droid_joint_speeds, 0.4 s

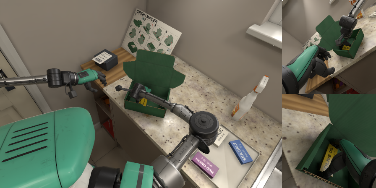R joints 109 42 -110 104 57 -67 76, 573 -138 927, 0 -7 -100, 100 -9 1, 96, tips 15 -16 120, 20 111 121, 4 110 123, -13 110 120, -28 102 103. L joints 138 58 -122 126 74 -28 40, 492 61 1078, 29 -25 -93, -67 64 -38, 37, tips 15 -21 124, 21 -73 126, 3 -72 126, -13 -73 121, -27 -76 110. Torso joints 238. Base. Camera -49 -207 1708, 65 7 -76, 17 -98 5

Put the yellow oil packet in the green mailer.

[0.09, 0.01, 0.10, 0.01, 0.14, -0.11, -0.10, 0.00, 0.000, 0.000, 0.000, -0.002, -0.003, 0.004, 0.000, 0.000, 0.000, 0.000, 0.000, 0.000, 0.000, 0.000, 0.000, 0.00, 0.00, 0.00, 0.00, 0.00, 0.00, 0.00, 0.62, 0.000, 0.000, 0.000, 0.000, 0.000, 0.000, 0.000, 0.000, 0.000, 0.000, 0.000, 0.000, 0.000, 0.000, 0.000, 0.000, 0.000, 0.000, 0.000]
